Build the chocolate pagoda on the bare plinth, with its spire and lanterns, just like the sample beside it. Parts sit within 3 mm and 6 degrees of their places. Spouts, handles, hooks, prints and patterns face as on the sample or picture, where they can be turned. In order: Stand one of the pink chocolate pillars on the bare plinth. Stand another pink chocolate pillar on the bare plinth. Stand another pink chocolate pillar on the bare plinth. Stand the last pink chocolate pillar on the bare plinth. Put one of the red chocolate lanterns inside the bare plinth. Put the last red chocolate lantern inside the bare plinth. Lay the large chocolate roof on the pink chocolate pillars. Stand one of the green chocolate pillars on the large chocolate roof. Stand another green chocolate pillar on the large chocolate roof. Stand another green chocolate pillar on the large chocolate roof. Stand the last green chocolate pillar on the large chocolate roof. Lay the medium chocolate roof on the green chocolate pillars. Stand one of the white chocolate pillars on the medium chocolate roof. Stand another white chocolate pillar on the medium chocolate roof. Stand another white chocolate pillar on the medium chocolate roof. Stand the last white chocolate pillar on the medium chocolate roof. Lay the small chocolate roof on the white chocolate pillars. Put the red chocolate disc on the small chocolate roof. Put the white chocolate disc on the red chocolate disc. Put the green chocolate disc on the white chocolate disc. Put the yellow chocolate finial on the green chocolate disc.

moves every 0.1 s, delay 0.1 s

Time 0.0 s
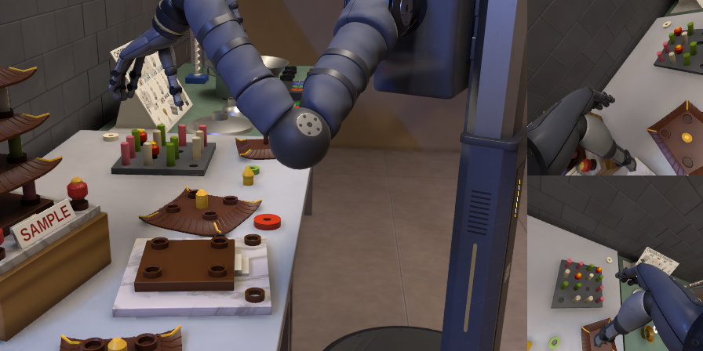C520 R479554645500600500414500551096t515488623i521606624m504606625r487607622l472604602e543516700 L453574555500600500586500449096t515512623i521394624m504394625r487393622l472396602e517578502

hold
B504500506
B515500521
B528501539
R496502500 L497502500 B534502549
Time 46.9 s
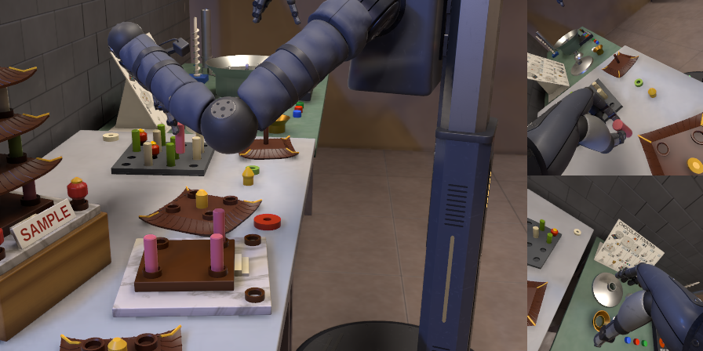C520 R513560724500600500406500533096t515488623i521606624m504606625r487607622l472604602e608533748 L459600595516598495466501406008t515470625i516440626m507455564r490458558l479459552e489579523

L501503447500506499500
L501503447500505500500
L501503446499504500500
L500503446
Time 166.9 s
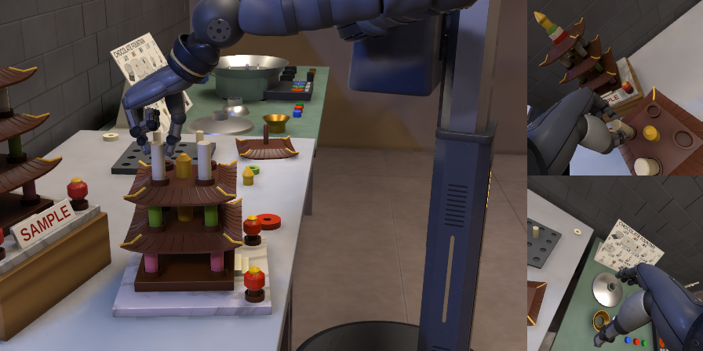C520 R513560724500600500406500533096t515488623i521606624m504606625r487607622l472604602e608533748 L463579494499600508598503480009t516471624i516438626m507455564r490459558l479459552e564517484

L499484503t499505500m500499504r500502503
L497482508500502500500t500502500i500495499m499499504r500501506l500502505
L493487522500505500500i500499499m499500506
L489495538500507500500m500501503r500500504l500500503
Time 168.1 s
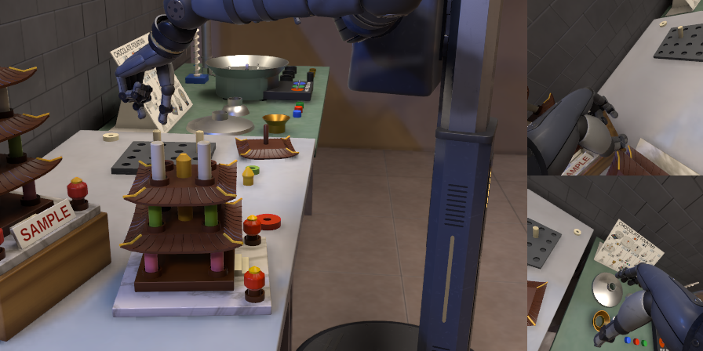C520 R513559724500600500406500533096t515488623i521606624m504606625r487607622l472604602e608533748 L455578538501600506581503441019t515477624i515429625m506456573r490460566l478461559e543520482

L500512550500519501500m500500501
L500512550500519501500
L500513552500519501500
L500513553499519501500
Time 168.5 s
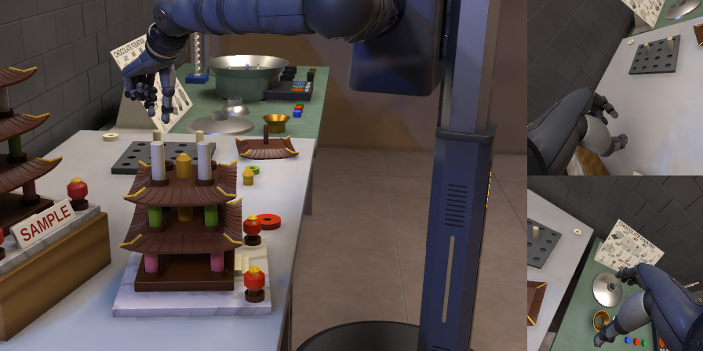C520 R513559724500600500406500533096t515488623i521606624m504606625r487607622l472604602e607533748 L455583559502600505561503421019t515477624i515429625m506457574r490460566l478461559e526527484

L502513554499518501500
L503513554500517501500
L503514554500516501500e456526528
L503514554500515501500
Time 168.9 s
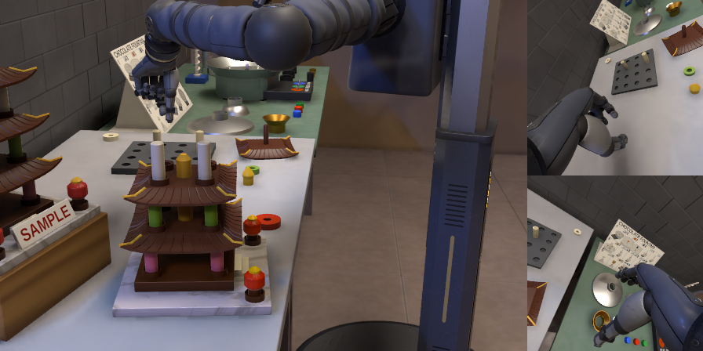C520 R513559724500600500406500533096t515488623i521606624m504606625r487607622l472604602e607533748 L455588579502600504540503409019t515477624i515429625m506457574r490460566l478461559e506540491

L504514554499514501500
L505515553499512501500
L505514554500511501500
L506514554500510501500
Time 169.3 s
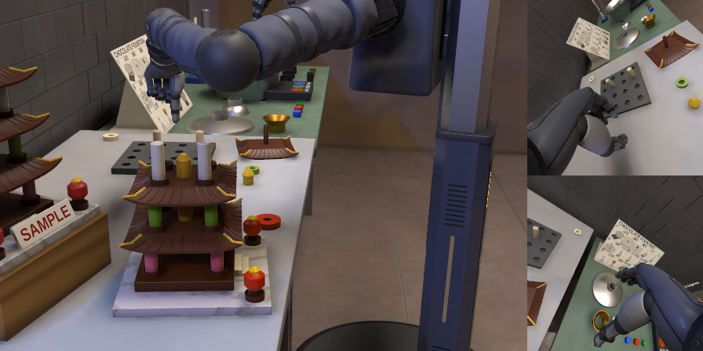C520 R513560724500600500406500533096t515488623i521606624m504606625r487607622l472604602e608533748 L457595605502600502517501402019t515477624i515429625m506457574r490460566l478461559e488550507

L507515553500510501500
L507515553500509501500e477514548
L507516553499508501500
L507516553500508501500
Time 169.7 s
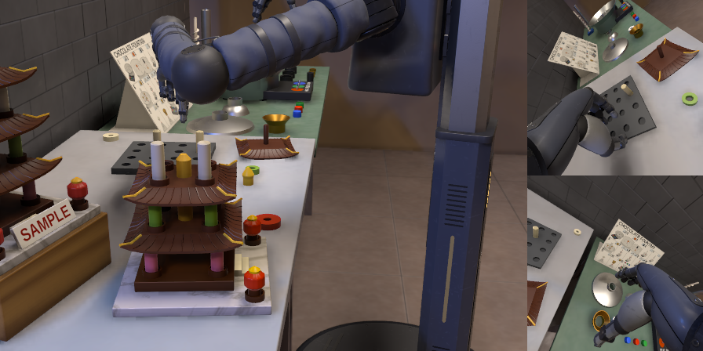C520 R513559724500600500406500533096t515488623i521606624m504606625r487607622l472604602e608533748 L459600625501600501504501400019t515477624i515429625m506457574r490460566l478461559e476558527

L508516552500507501500
L508516549500506500500
L507515542500506500500
L506514534500505501500
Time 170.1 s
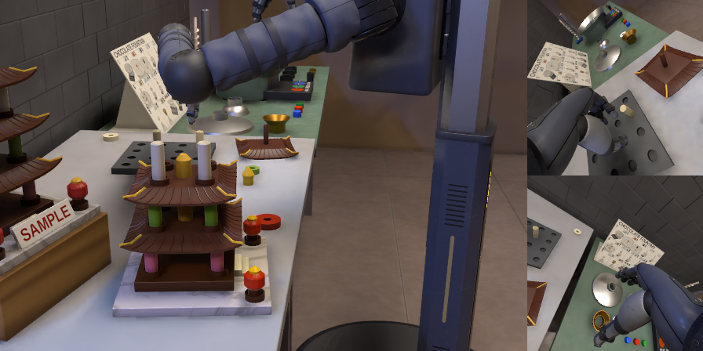C520 R513560724500600500406500533096t515488623i521606624m504606625r487607622l472604602e608533748 L462608650501600500492500400019t515477624i515429625m506457574r490460566l478461559e471564549

L505511523500503501500
L503508514501502501500
L501505506501501500500
hold
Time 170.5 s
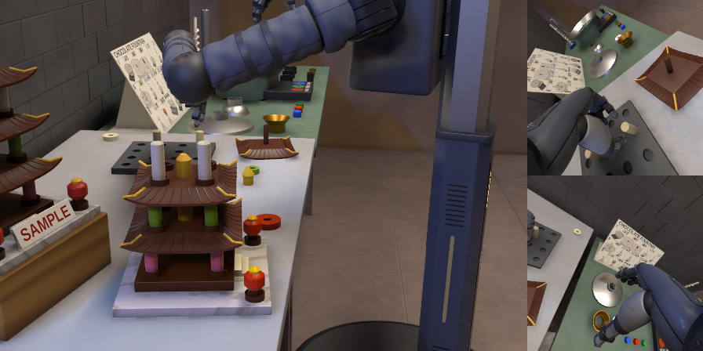C520 R513560724500600500406500533096t515488623i521606624m504606625r487607622l472604602e608533748 L464613662500600500486500401019t515477624i515429625m506457574r490460566l478461559e471567560

hold
L500499500
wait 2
L500505500
L499510500e500501500
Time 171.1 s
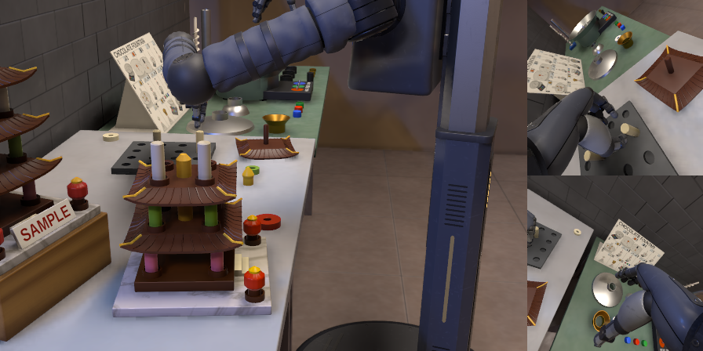C520 R513560724500600500406500533096t515488623i521606624m504606625r487607622l472604602e608533748 L464614662500600500486500401019t515477624i515429625m506457574r490460566l478461559e471567560

L499515500
L499516500
L501515500
L501511500
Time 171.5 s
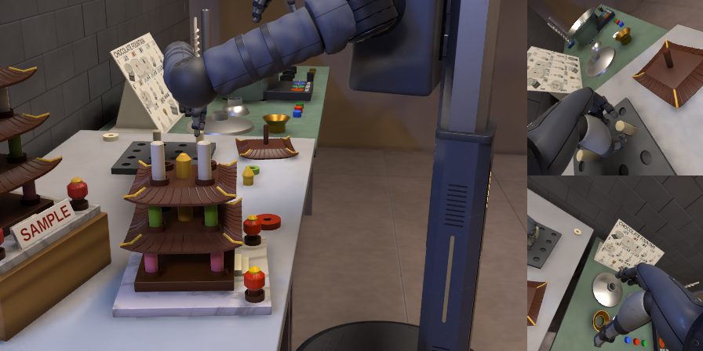C520 R513560724500600500406500533096t515488623i521606624m504606625r487607622l472604602e608533748 L464620662500600500486500401019t515477624i515429625m506457574r490460566l478461559e471569561

L500506500
hold
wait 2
Lt500495500i500503500
hold
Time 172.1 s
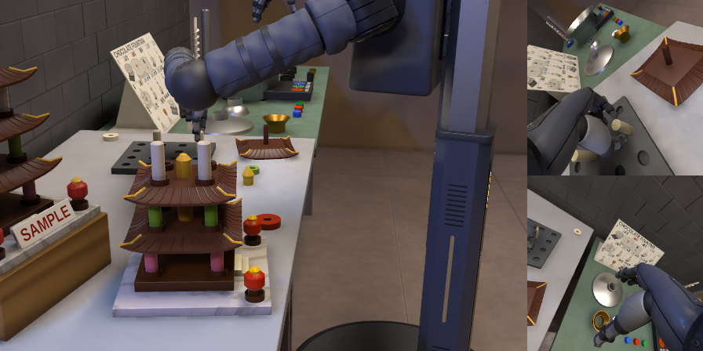C520 R513560724500600500406500533096t515488623i521606624m504606625r487607622l472604602e608533748 L464622662500600500486500401019t515477624i515429625m506457574r490460566l478461559e472570561

Lt500495500i500504500
Lt500496500i500504500
Lt500496500
Lt500496500i500504500
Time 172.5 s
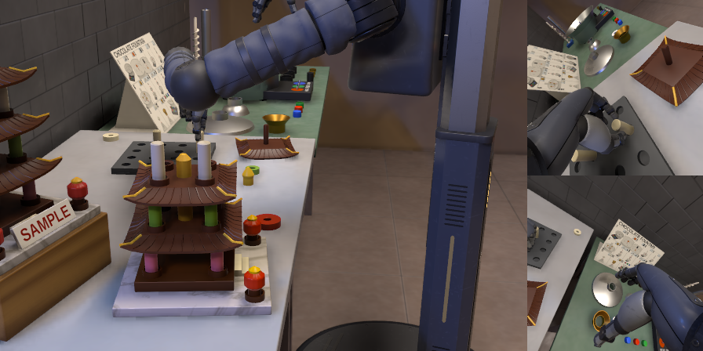C520 R513560724500600500406500533096t515488623i521606624m504606625r487607622l472604602e608533748 L464622662500600500486500401012t515472624i515433625m506457574r490460566l478461559e472570561

Lt500496500i500504500
Lt500496500i500504500
Lt500498499i500502499
Lt501494498i501506498m500500497r500500498l501500498
L500497500t500493498r500500497
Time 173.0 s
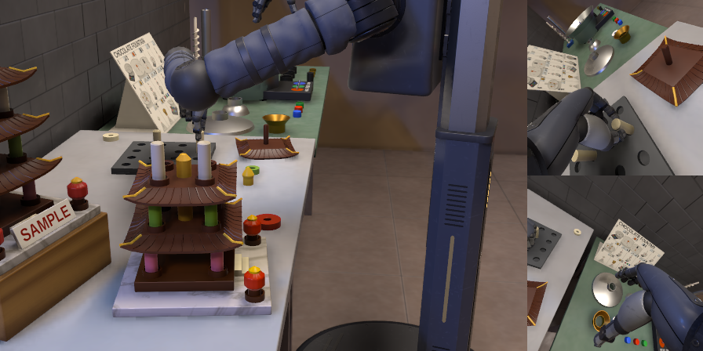C520 R513560724500600500406500533096t515488623i521606624m504606625r487607622l472604602e608533748 L464622662500600500486500401006t515468625i515436626m506457574r490460566l478461559e472570561

L500492500m500500497l501500497
L500486498m500500497r500500497
L500483494i501506498m500500497r500500497l500500498
L501479485m500500497l500500498
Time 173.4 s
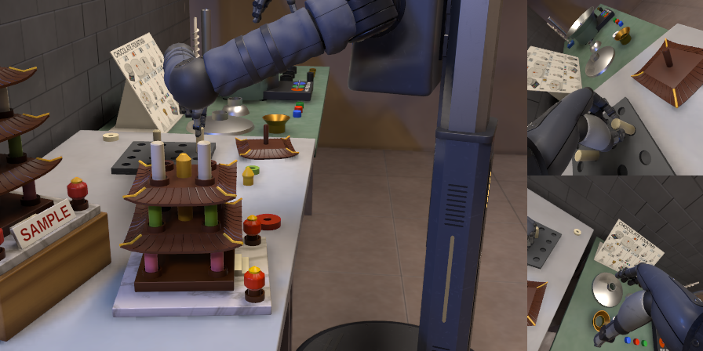C520 R513560724500600500406500533096t515488623i521606624m504606625r487607622l472604602e608533748 L464619662500600500486500401005t515467624i516437625m506456571r490460563l479461556e472569560

L502476474m500500497r500500497l500499498
L502474463
L503473456t501493498i500506499m500500497r500499498l500499498
L504474452
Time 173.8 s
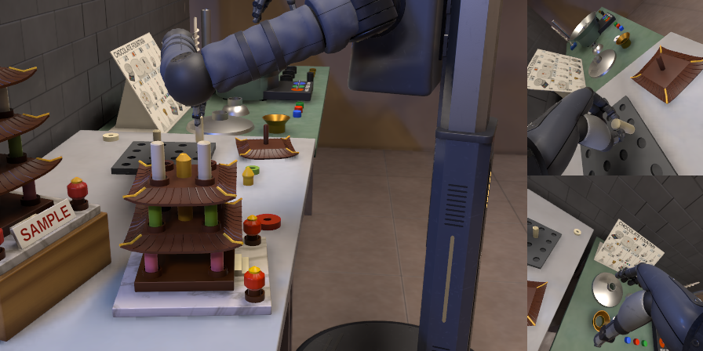C520 R513560724500600500406500533096t515488623i521606624m504606625r487607622l472604602e608533748 L464609652500600500486500401005t515467624i516437625m507456567r490460560l479460554e471565550

L504475451e508482454
L504476451t501494498m500499499r500499499l500499499e511480455
L503477451
L504478450
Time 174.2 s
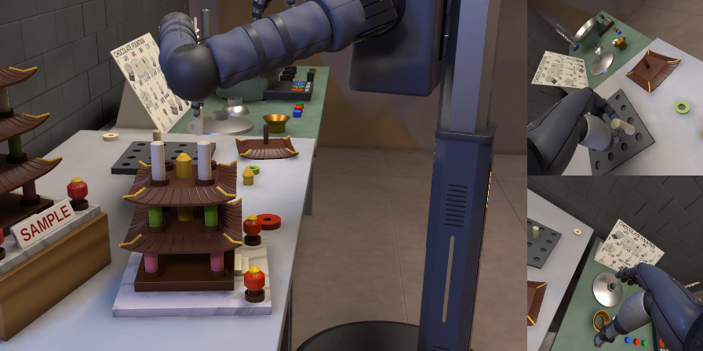C520 R513560724500600500406500533096t515488623i521606624m504606625r487607622l472604602e608533748 L466599631500600500486500401005t515467624i515436625m507456565r490459558l478459552e475558530

L504479449
L504479449
L504480449
L504481449
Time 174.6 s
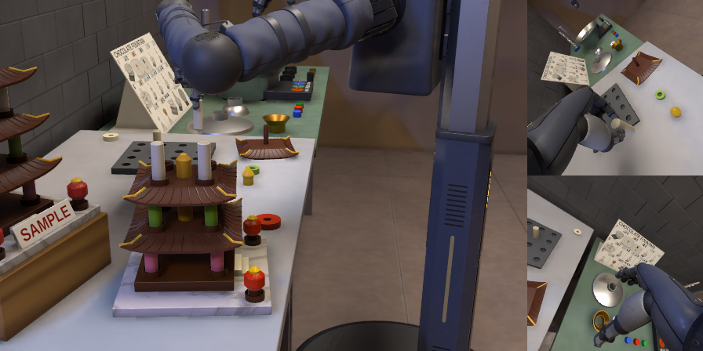C520 R513560724500600500406500533096t515488623i521606624m504606625r487607622l472604602e608533748 L468589610500600500486500401006t515467624i515436625m507455564r490459558l478458552e485550511

L504482448
L504482448499501500500
L505483448
L505484448
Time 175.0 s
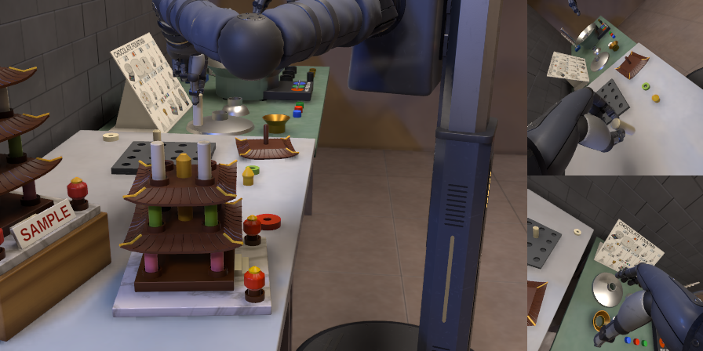C520 R513560724500600500406500533096t515488623i521606624m504606625r487607622l472604602e608533748 L470581588499600500486500401006t515467624i515436625m507455564r490459558l478458552e501541495

L505485448500501499500
L505486448
L505486447e542483486
L506488447e540485490
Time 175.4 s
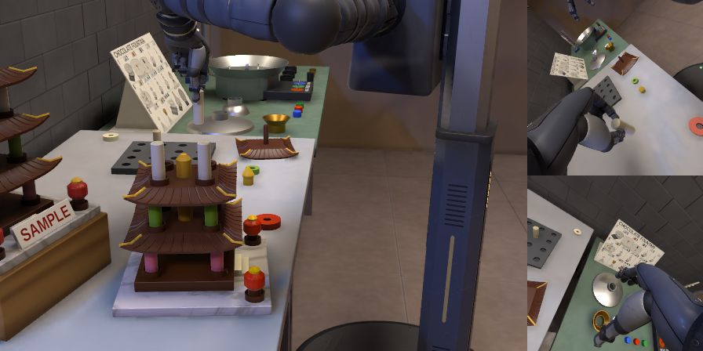C520 R513560724500600500406500533096t515488623i521606624m504606625r487607622l472604602e608533748 L472575565500600500485500401006t515467624i515436625m507455564r490459558l478458552e520530485

L506489447e537487493
L507491447
L507492446499501500500
L507495447
